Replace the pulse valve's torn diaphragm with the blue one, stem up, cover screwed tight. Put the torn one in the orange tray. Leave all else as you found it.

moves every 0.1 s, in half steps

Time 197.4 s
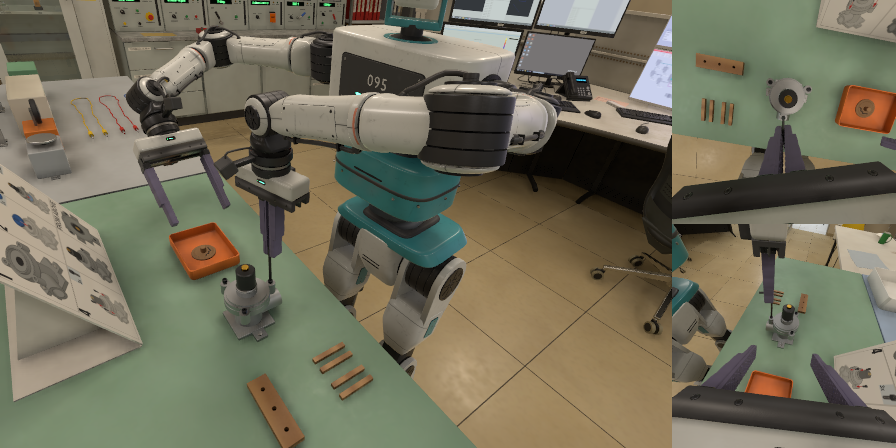C535 R440611410548571448427500432100e427551517 L479615389500600500425500566004e535532342

L505502493500614500500
L503502493500614500500
L502502491500614500500
L500502492500614500500e502508498
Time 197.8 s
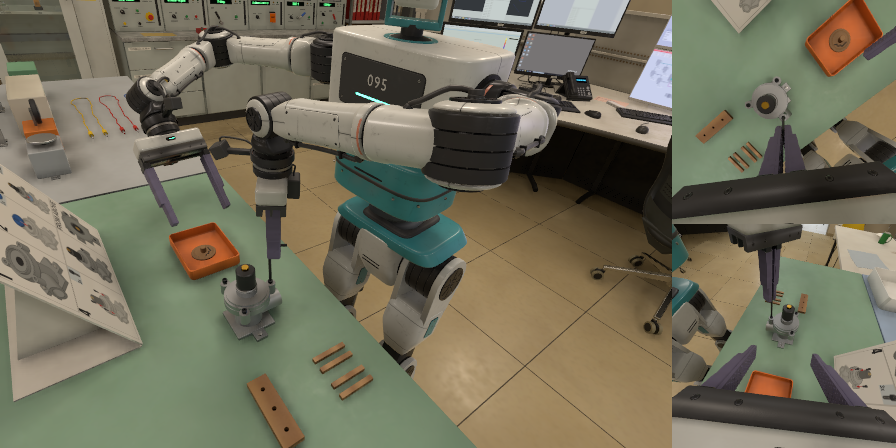C535 R440611410548571448427500432100e427551517 L480615388500600500502500600004e536535340

L498502492500614500500e502506498
L496502493500614500500e502506498
L494502493500614500500
L493502495500612500500
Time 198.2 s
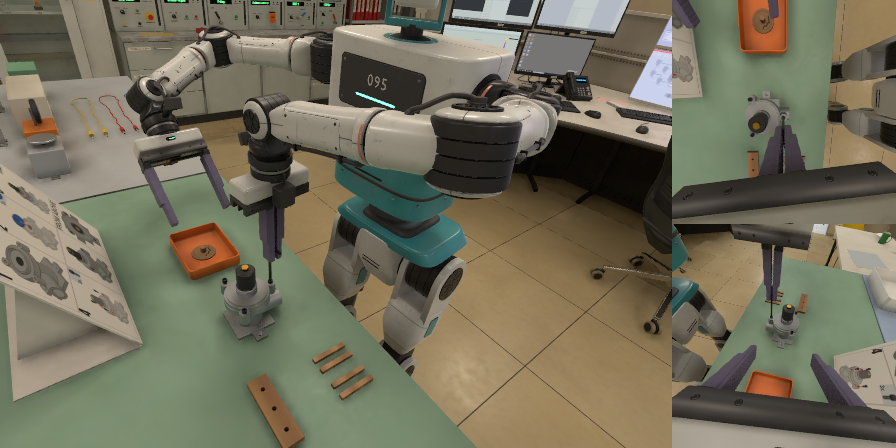C535 R440611410548571448427500432100e427551517 L479615386500600501578500563004e537537340

L493502497500612500500
L493502497498614500500
L492502500500614500500
L492502502500614500500
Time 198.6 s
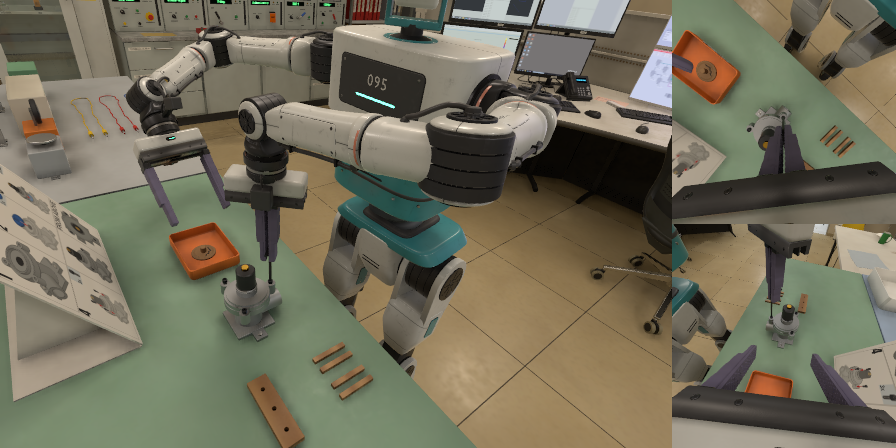C535 R440611410548571448427500432100e427551517 L477615386500600500598500481004e536539340

L493502504500614500500
L495502505500614502500e497500503
L495502505500614502500
L495502507500614500500
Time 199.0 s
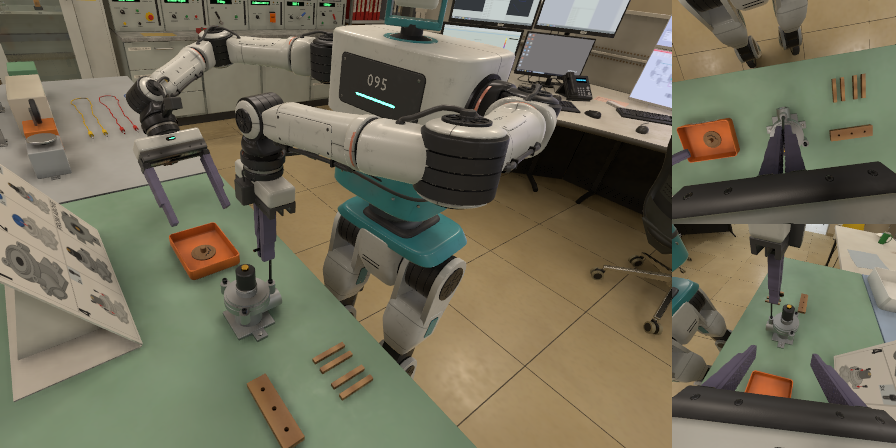C535 R440611410548571448427500432100e427551517 L476616387500600501549501413004e535540340

L497502507500606500500
L499502504500566500500
L500502502500526500500
hold
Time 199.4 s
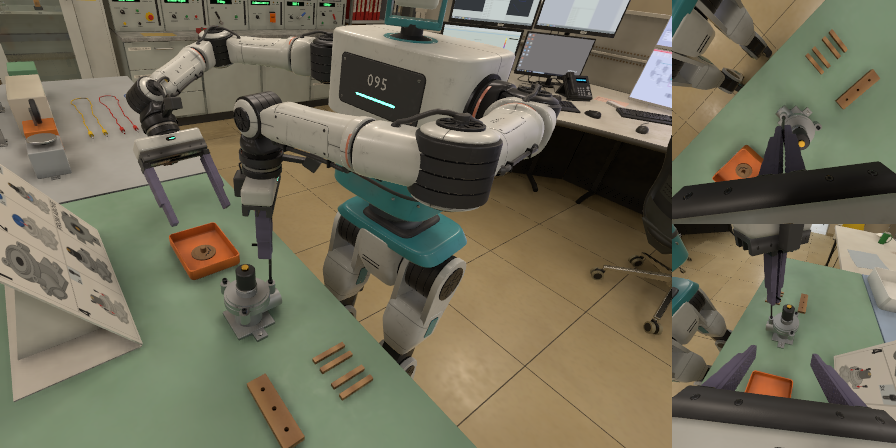C535 R440611410548571448427500432100e426551517 L476616388500600501501501400004e534541341

hold
L500500498498484500500
L502498498500468500500
L500492498500476500500
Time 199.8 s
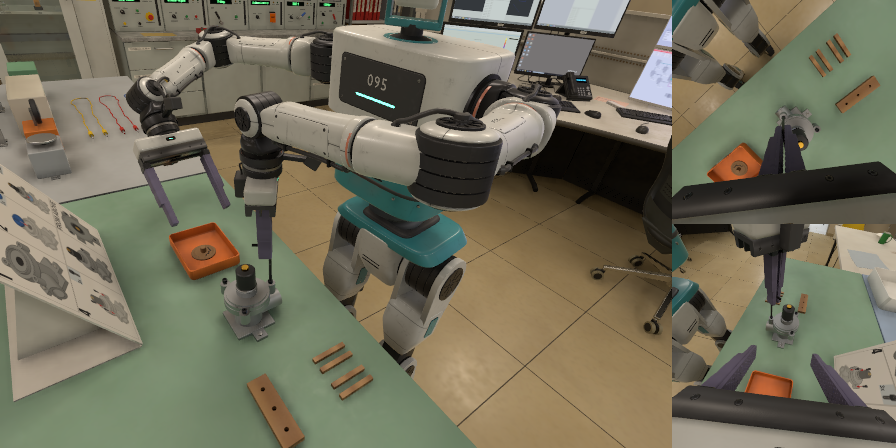C535 R440611410548571448427500432100e427551517 L476615388500600500512500401004e534541341

L500486498500484500500
L502480498500454500500
L503478495500414500500
L501478496500396500500e502478502
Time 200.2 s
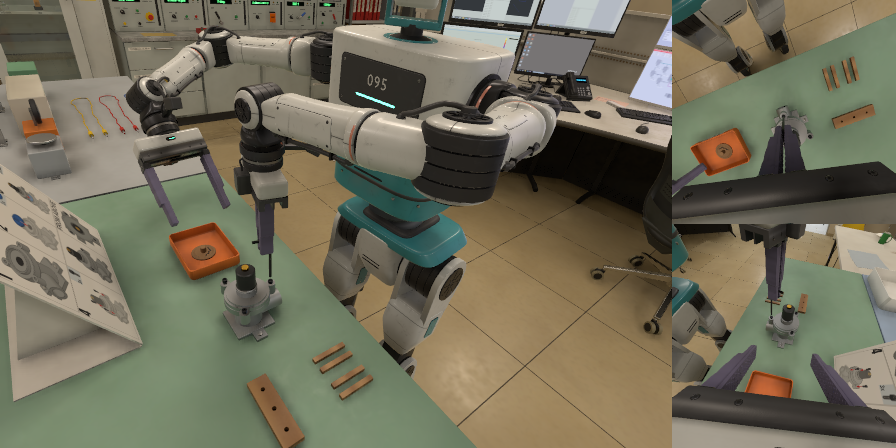C535 R440611410548571448427500432100e427551517 L476612387500600500548500412004e535539341

L498478500500394500500e501474504
L495478507502394500500e497476507
L492476512502394500500
L487476513500394498500
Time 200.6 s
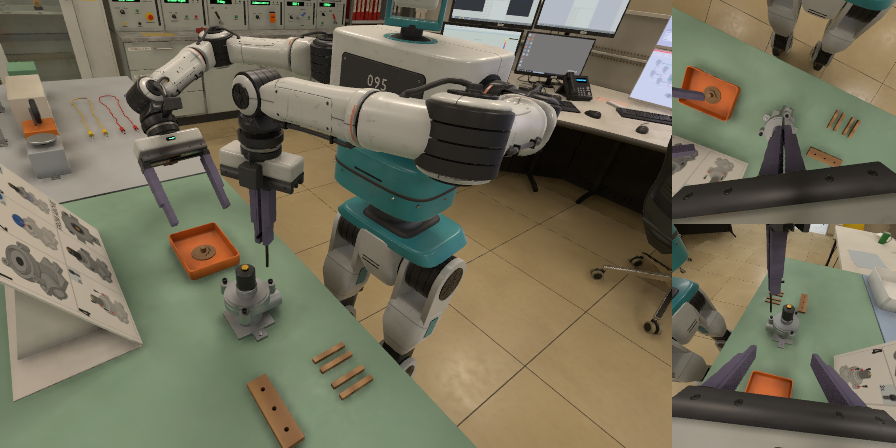C535 R440611410548571448427500432100e427551517 L475607388500600500597500474004e535533342

L481478515500394500500
L477480515500394500500
L472482512500394500500
L469490507500394500500
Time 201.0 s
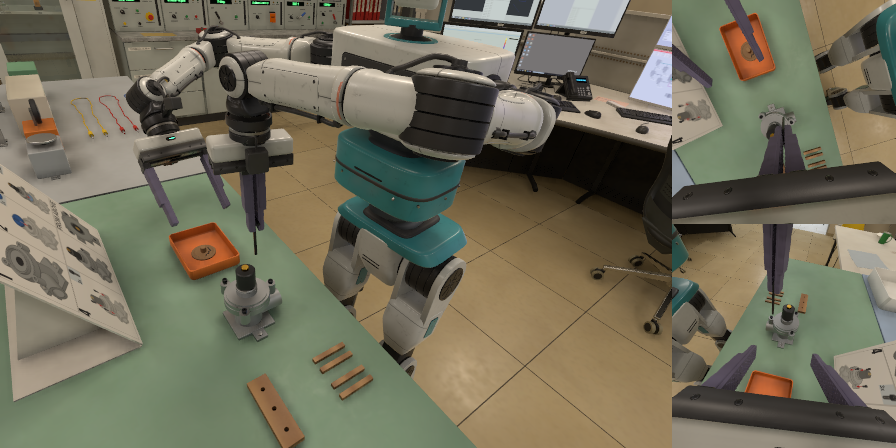C535 R440611410548571448427500432100e427551517 L470602391501600500585499553004e530529347

L468496503500394502500
L469500499500394502500e482484522
L470500492500394500500
L471500490500394500500
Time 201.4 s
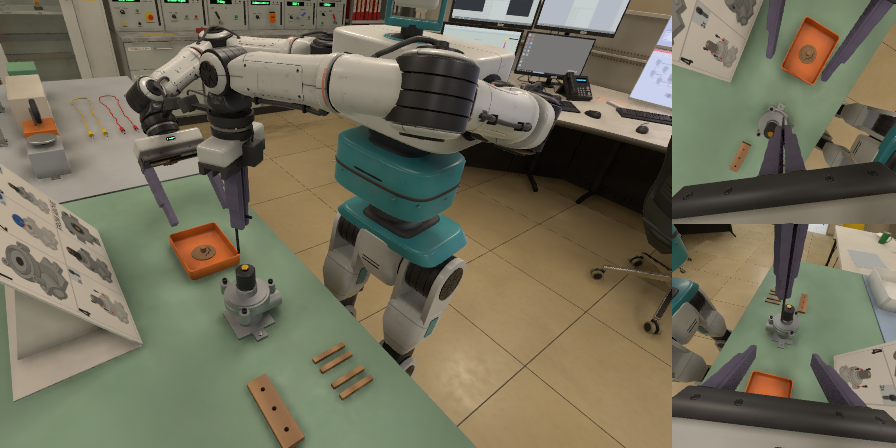C535 R440611410548571448427500432100e426551517 L463602391500600501520499598004e527526351

L475500487500394500500
L479502486500394500500
L483504487498394500500
L486506493498394500500
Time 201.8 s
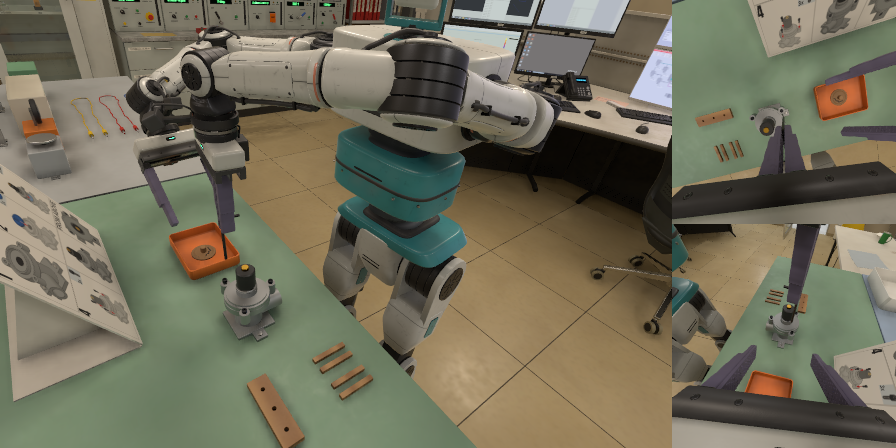C535 R440611410548571448427500432100e426551517 L458602388500600500442500582004e525525354

L489506494500394500500
L491508498500394500500e495486513
L492508500500394500500e494482518
L492506502500394500500
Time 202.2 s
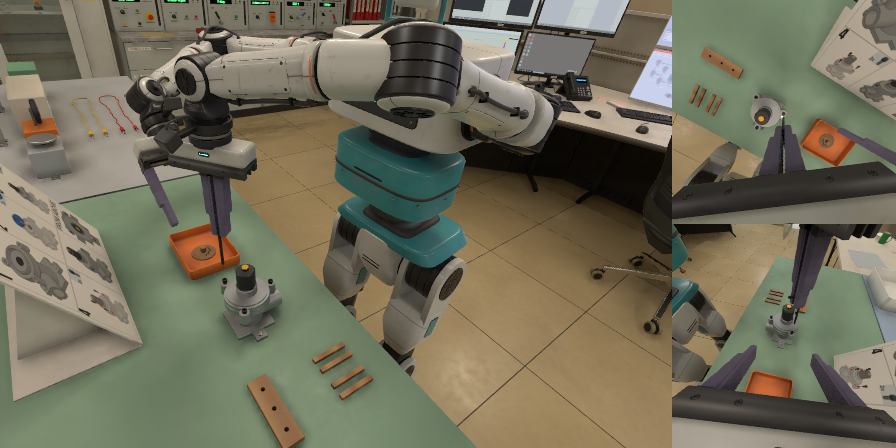C535 R440611410548571448427500432100e427551517 L456604387500600500401500514004e523522358

L494506499500402500500
L496502499500440500500
L500502500500478500500
hold
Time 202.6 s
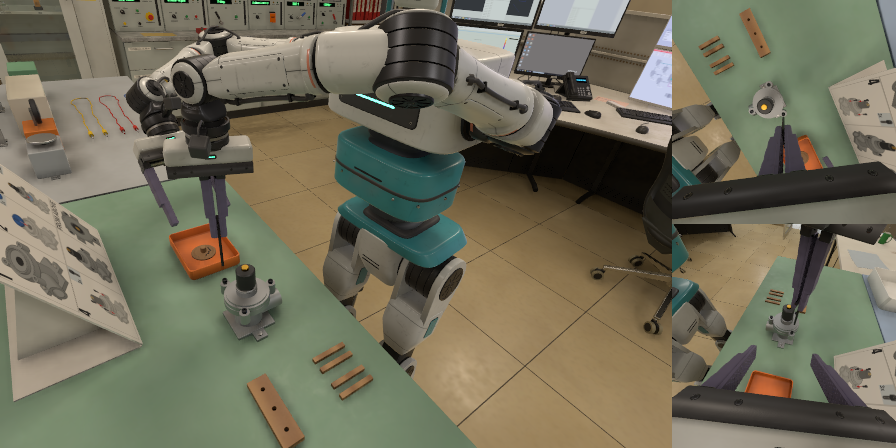C535 R440611410548571448427500432100e427551517 L455605387500600500406500467004e523520359

hold
L500510500500514500500
L502524500500528500500
L502532502500534500500
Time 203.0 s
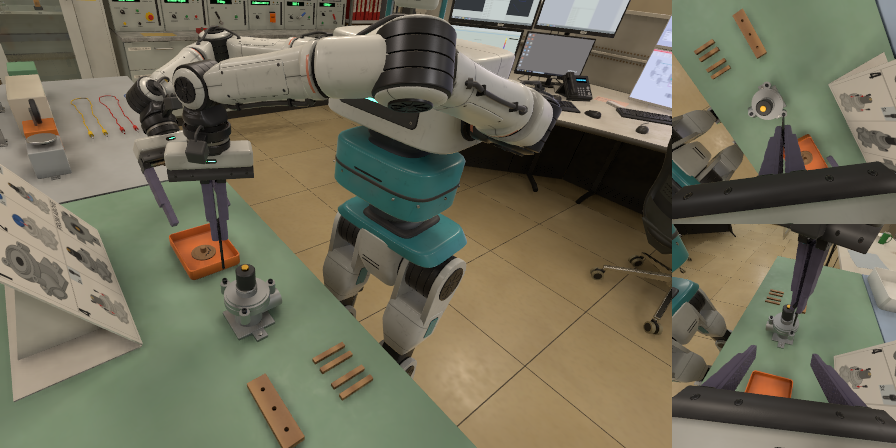C535 R440611410548571448427500432100e427551517 L455607387500600500403500477004e522522359

L502532500500534500500
L502526500500526500500
L502518500500516500500
L500514502
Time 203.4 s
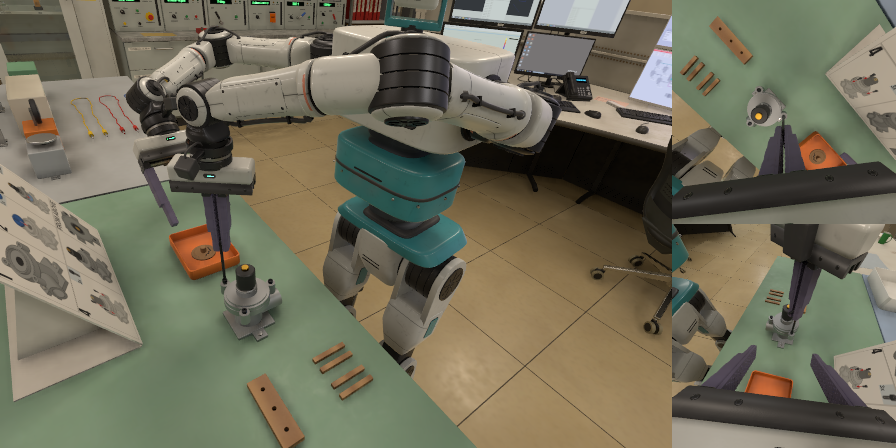C535 R440611410548571448427500432100e427551517 L456613387500600500400500496004e522525358

L500512500
L500508500
hold
hold
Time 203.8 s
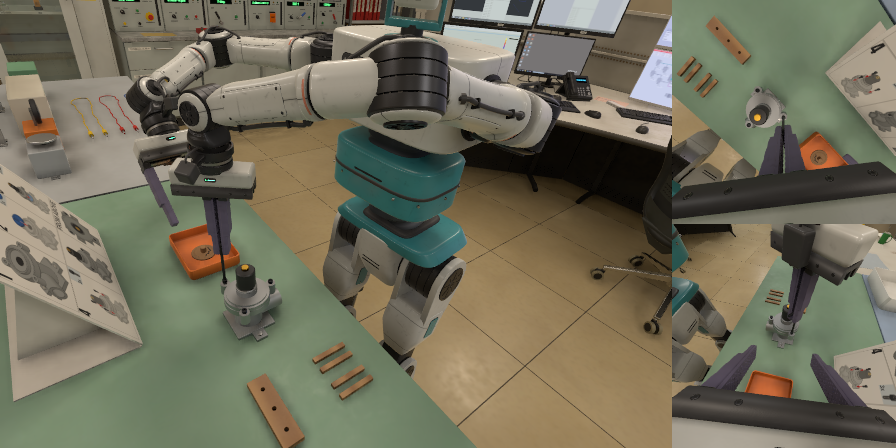C535 R440611410548571448427500432100e427551517 L456614388500600500400500497004e521526358

L504502499500546500500
L506502499500592500500
L508502498500608500500
L507502496500610500500
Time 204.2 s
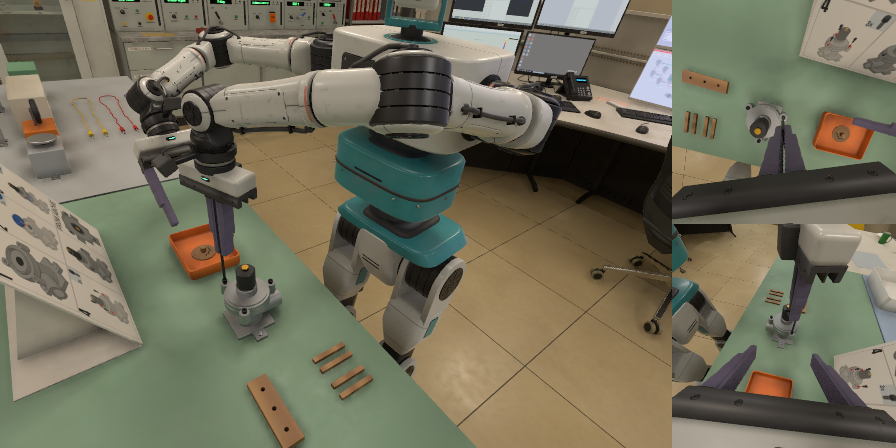C535 R440611410548571448427500432100e426551517 L457615387500600500419500559004e522528356

L505502495502610500500
L505502493502610500500
L503502493500610500500
L503502493500610500500
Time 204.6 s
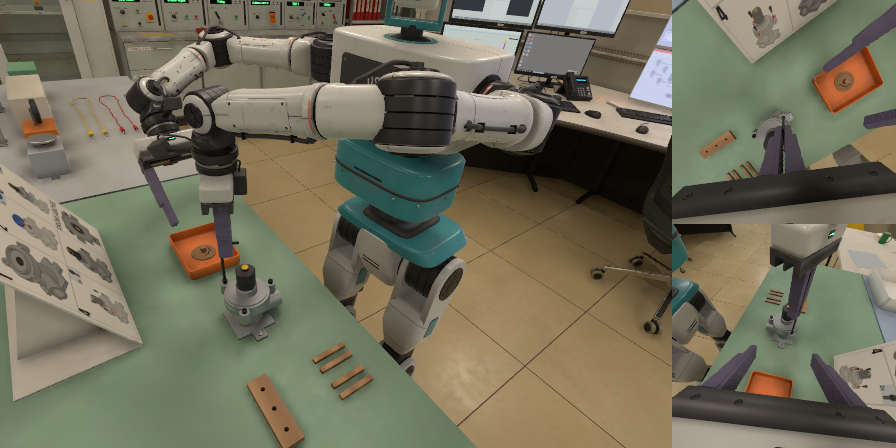C535 R440611410548571448427500432100e426551517 L458615386500600500490500599004e524532353

L500502492500608500500
L498502492500608500500e501510496
L496502493500610500500e500508498
L495502495500610500500
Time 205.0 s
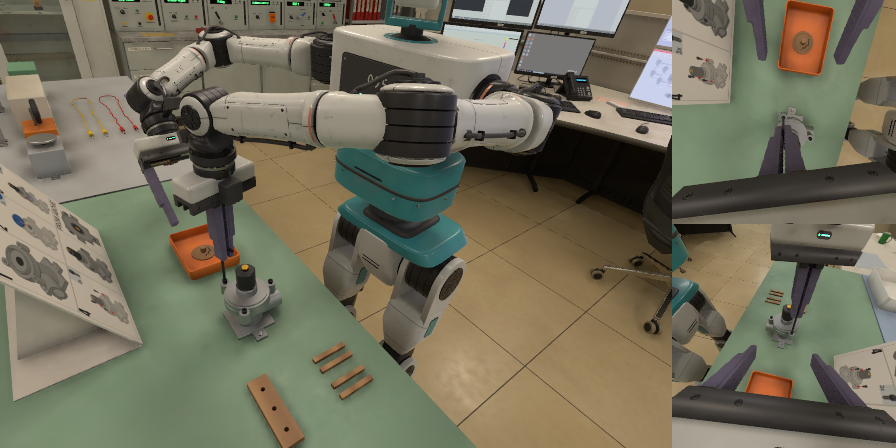C535 R440611410548571448427500432100e427551517 L457615384500600500567500574004e524534351

L495502495500608500500
L493502497500608500500
L493502497500610500500
L492502500500610500500
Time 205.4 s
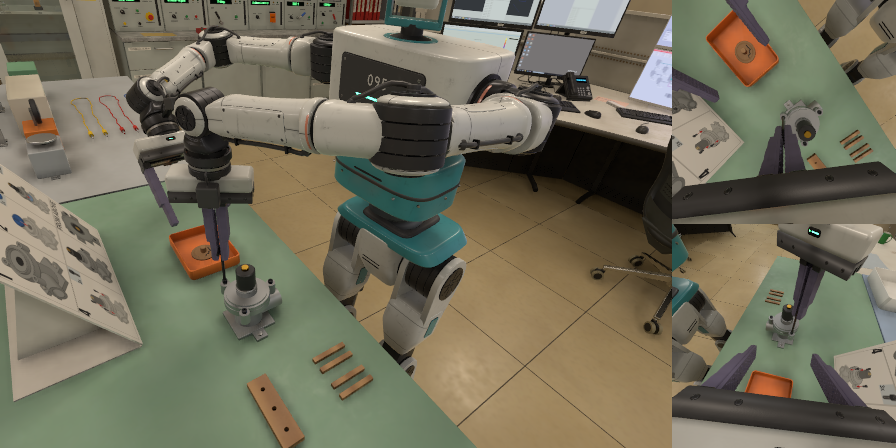C535 R440611410548571448427500432100e427551517 L456615383500600500600500500004e523537352

L492502502500610500500
L493502504500610500500
L495502505500610502500
L495502505500610502500
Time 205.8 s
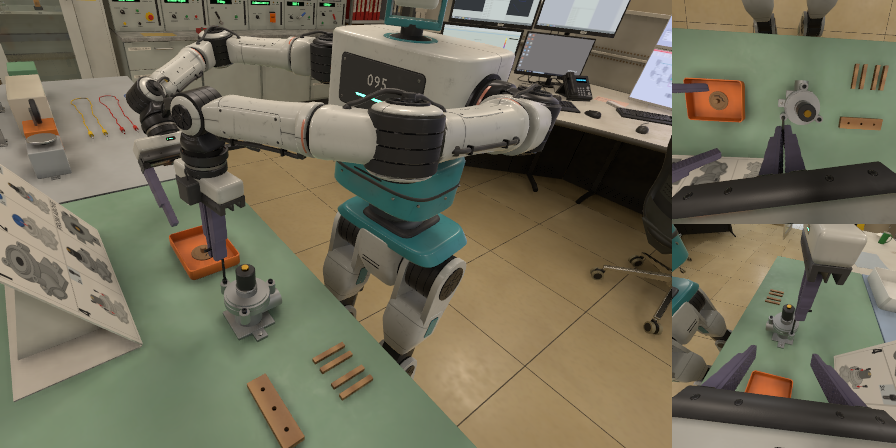C535 R440611410548571448427500432100e427551517 L454615384500600500567500426004e522540352

L495502507500608500500
L497502507500608500500
L500502508500610500500e495498505
L500500508500602500500
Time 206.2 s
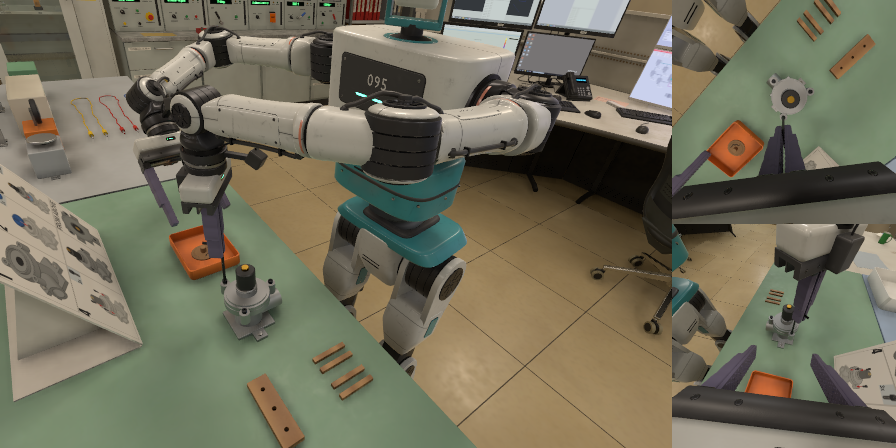C535 R440611410548571448427500432100e426551517 L454615386500600500491500400004e522541353

L501496506500562500500
L500490502500514500500
L499490496500454500500
L501494494500406500500
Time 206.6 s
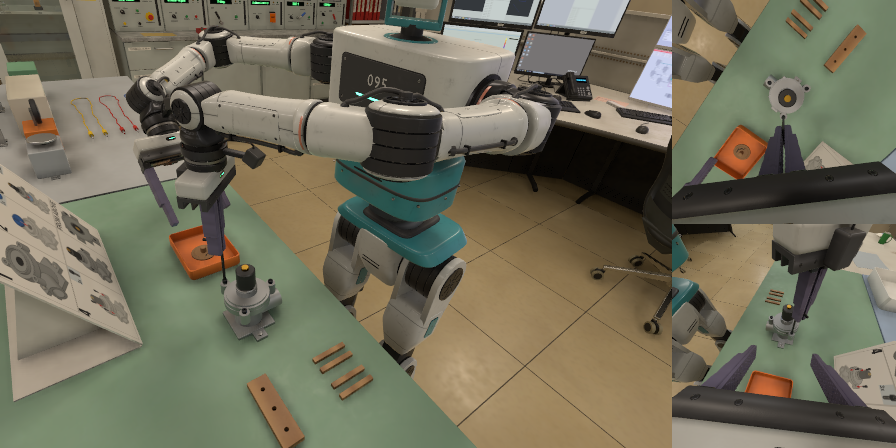C535 R440611410548571448427500432100e427551517 L454613386500600500498500400004e521540353

L502500491500386500500
L502500491502384500500
L503500493502384500500
L505500495500384500500
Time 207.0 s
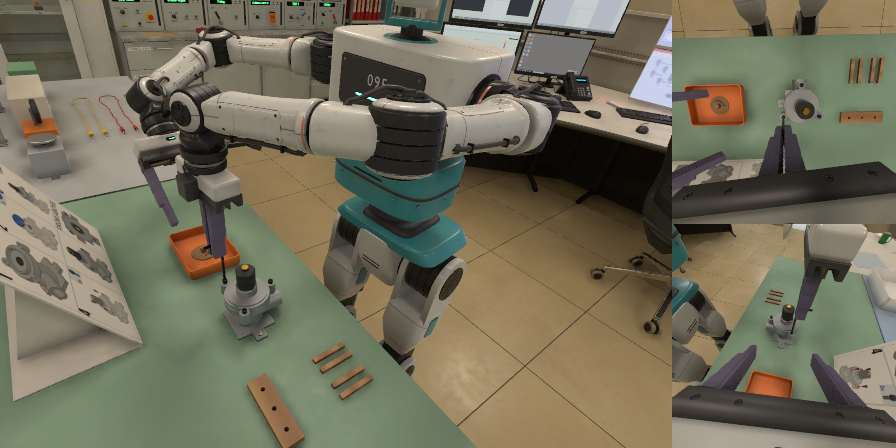C535 R440611410548571448427500432100e427551517 L454613384500600500577500436004e522539353

L507500496500384500500
L507500496500384500500
L508500500502382500500e505484497
L509500502502382500500
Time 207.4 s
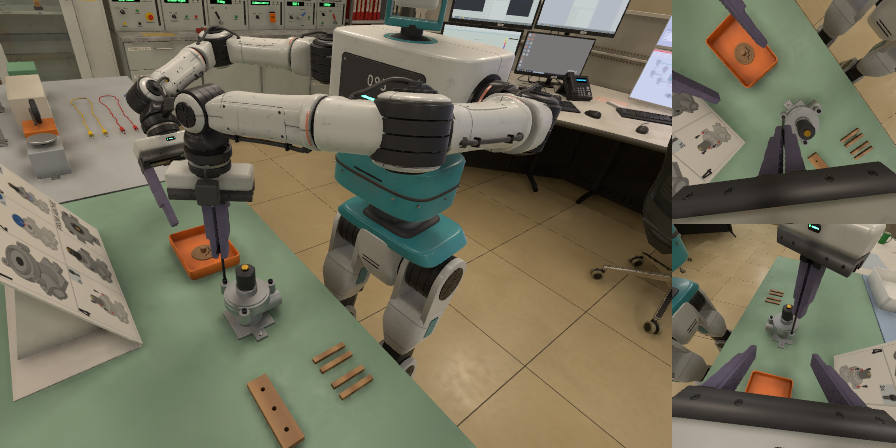C535 R440611410548571448427500432100e427551517 L456613384500600500598500520004e524537352

L507498503500384500500
L507500503500384498500
L505500505500382498500
L504500507500382500500
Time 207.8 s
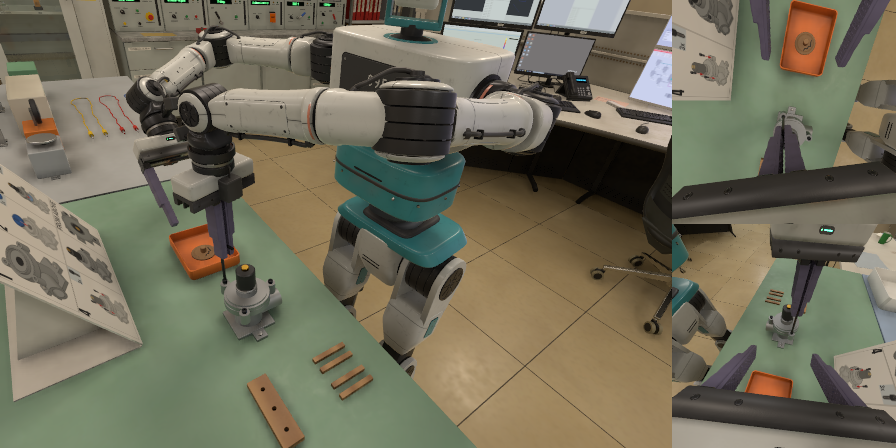C535 R440611410548571448427500432100e427551517 L458613384500600500546500589004e524534352

L502500510500384500500
L502500508500384500500e498480509
L500500508500384500500
L498498509500384500500
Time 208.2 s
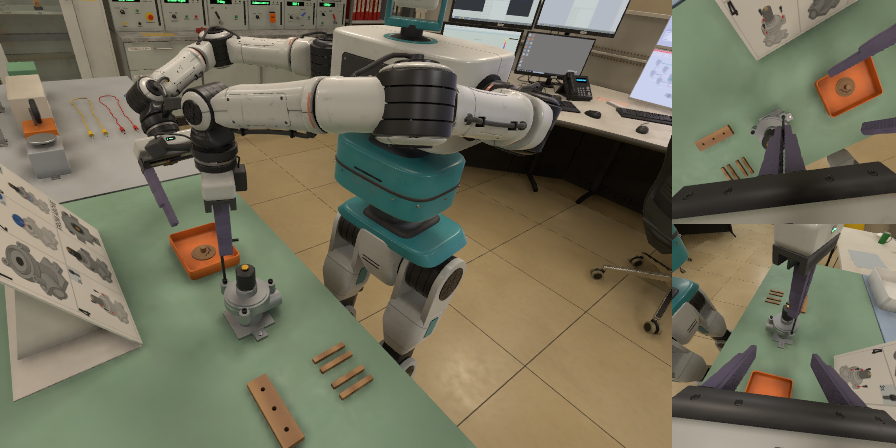C535 R440611410548571448427500432100e427551517 L458613386500600500460500592004e524530353

L495500507500382500500
L495500505500382500500
L493500504500384500500
L492500502500386500500
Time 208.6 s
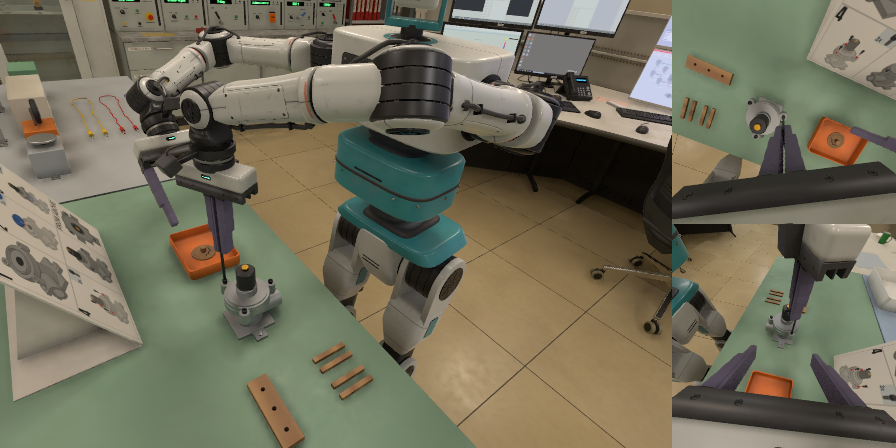C535 R440611410548571448427500432100e427551517 L456613387500600500404500527004e522527356

L494500501500394498500
L494500499500410498500
L494500501500440500500e498486511
L498500498500468500500
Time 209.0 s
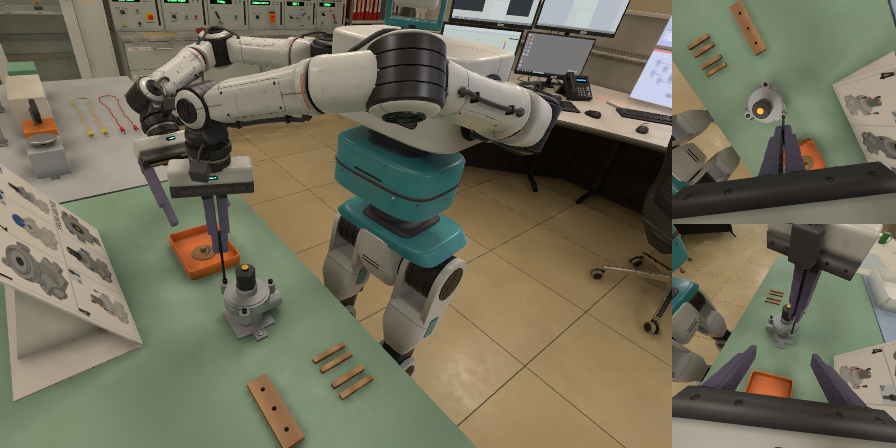C535 R440611410548571448427500432100e427551517 L455613388500600500405500470004e521524359

L500506500500486500500
L500510500
hold
L500502500
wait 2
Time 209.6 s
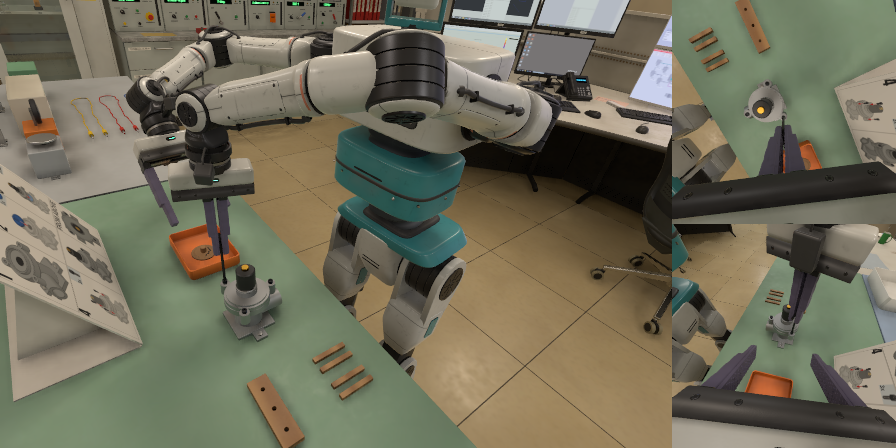C535 R440611410548571448427500432100e427551517 L455615387500600500406500466004e521525359

L504502501500548500500
L506502501500598500500
L508502500500614500500
L508502498502616500500
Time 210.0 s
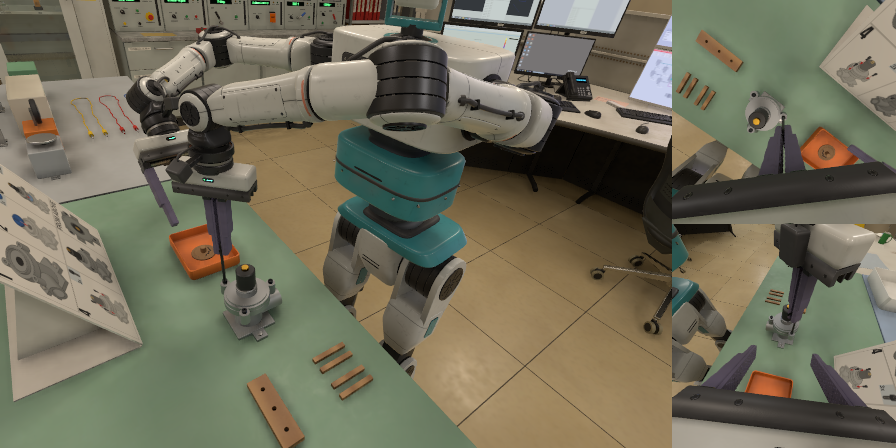C535 R440611410548571448427500432100e427551517 L456615388500600499403500523004e522527357

L507502496502616500500
L507502494502616500500
L505502493500616500500
L505502493500616500500
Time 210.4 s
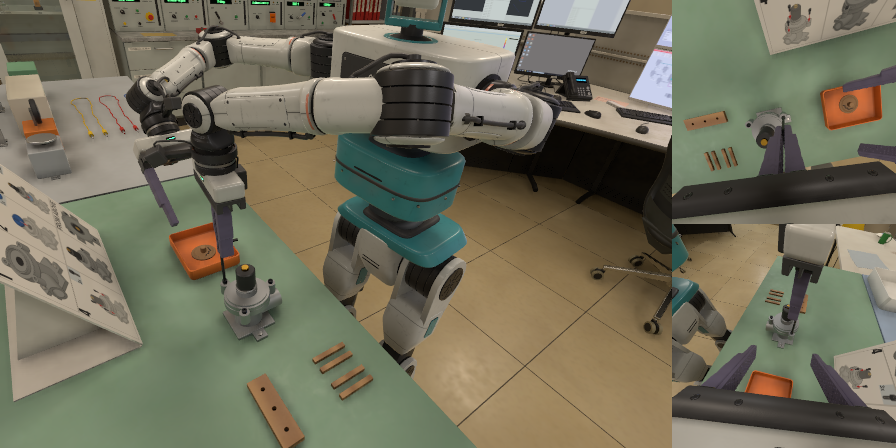C535 R440611410548571448427500432100e427551517 L458615386500600500457500590004e523531354

L502502491500616500500
L500502492500616500500e503510493
L498502492500616500500
L496502493500616500500
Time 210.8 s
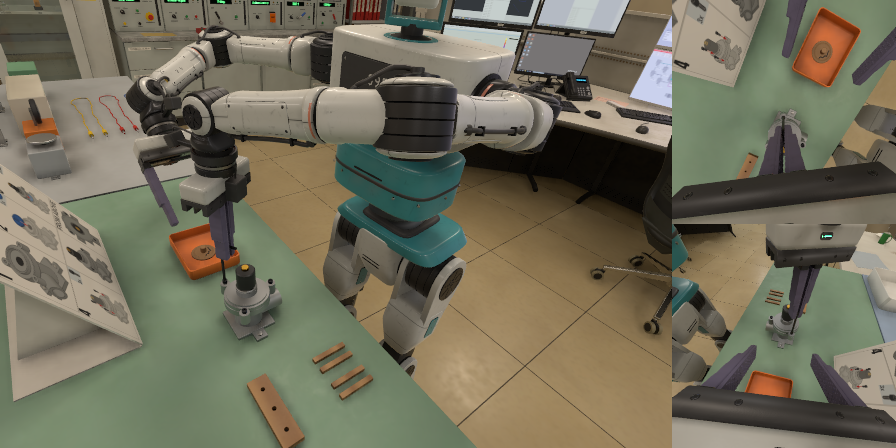C535 R440611410548571448427500432100e427551517 L458615385500600500543500590004e524534352

L494502493500616500500
L495502495500614500500
L493502497500614500500
L491502498500616500500
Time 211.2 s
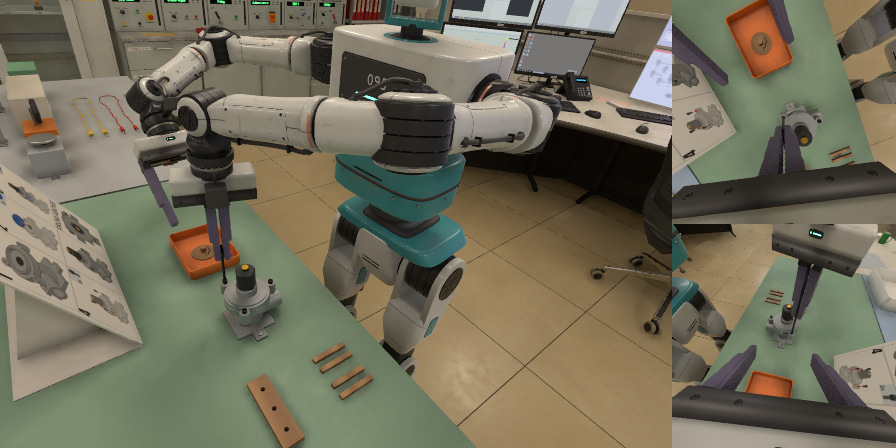C535 R440611410548571448427500432100e427551517 L456615384500600500597500525004e524537351

L492502500500616500500
L492502502500616500500
L493502504500616500500
L493502506500616500500
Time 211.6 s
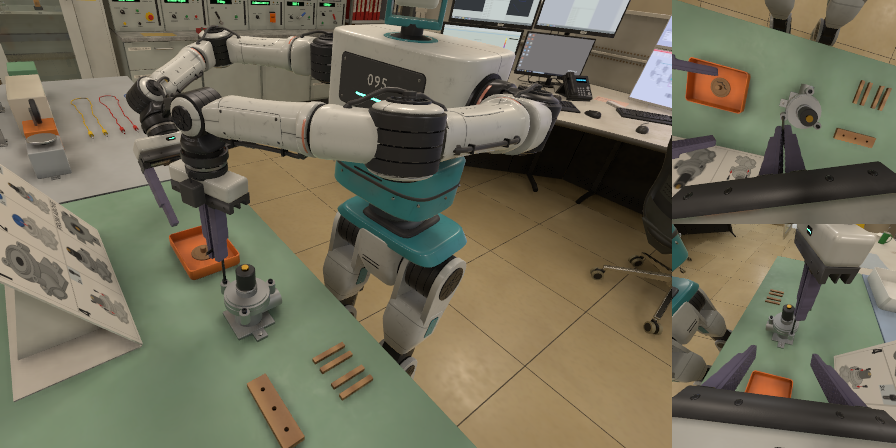C535 R440611410548571448427500432100e427551517 L455615384500600500580500440004e522540352

L495502507500616500500
L497502507500616502500e497502503
L500502508500616502500
L500500508500608500500
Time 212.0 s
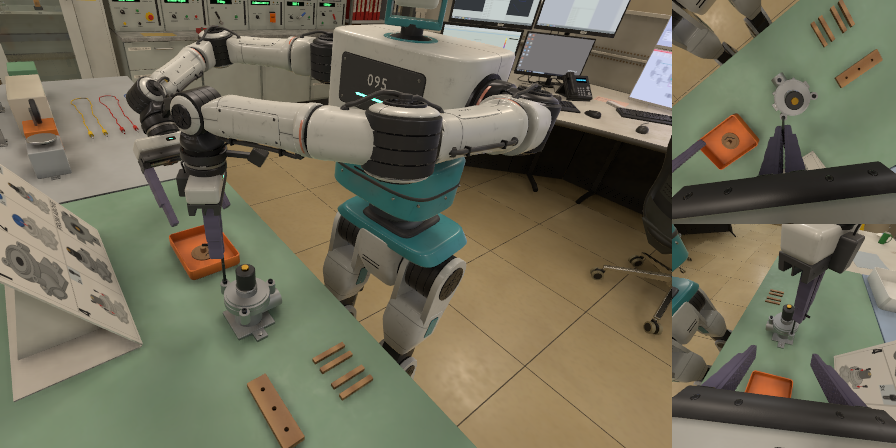C535 R440611410548571448427500432100e427551517 L454615385500600500504500400004e522541353

L501496506500566500500
L500492502500514500500
L499490496500454500500
L501492494500406498500
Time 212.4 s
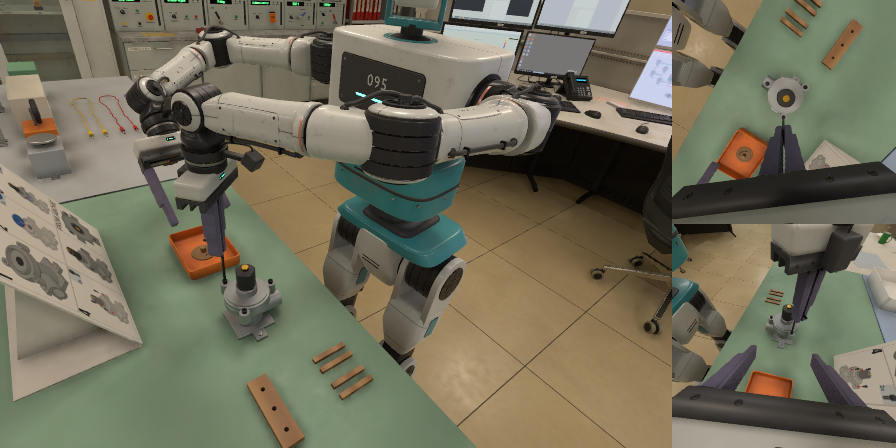C535 R440611410548571448427500432100e427551517 L454614386500600500491500400004e521540353

L502500491500388500500
L503502493500384500500
L505500493502384500500
L505498495502384500500e503486497
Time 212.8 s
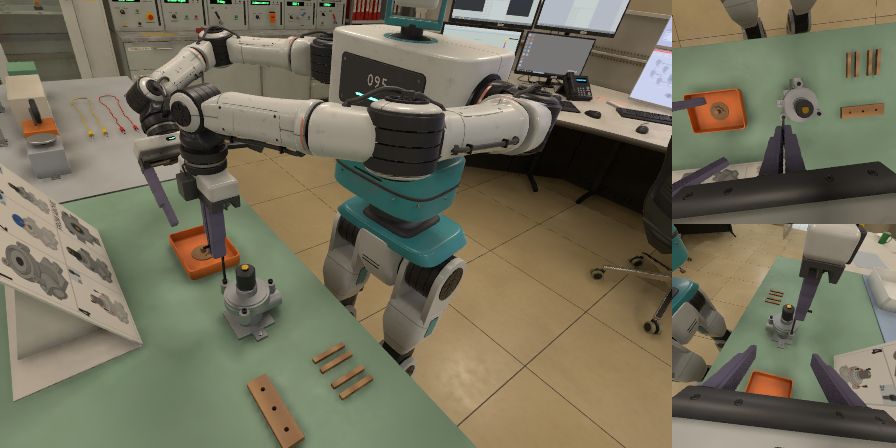C535 R440611410548571448427500432100e426551517 L454614384500600500571500429004e522539353

L507500494500382500500
L507500496500382500500
L508500500500384500500
L509500502500384500500
